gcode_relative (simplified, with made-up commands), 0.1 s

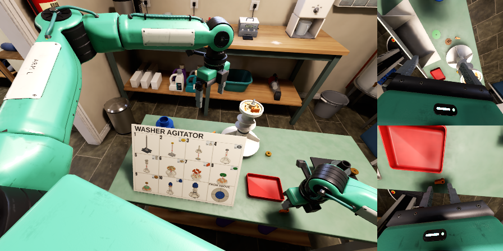R 450 -240 70, 0 0 -100, 49 -87 0, 38. L 600 147 342, -1 0 -100, 92 -39 -1, 110. Base. Camera 129 31 701, 63 27 -73, 39 -92 0

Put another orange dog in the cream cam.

T1 G91 G1 X0.1 Y0.2 Z-4.5 A0.0 B0.0 C-0.2 S37.5
T2 G91 G1 X0.0 Y0.0 Z0.0 A0.0 B0.0 C0.0 S110.0
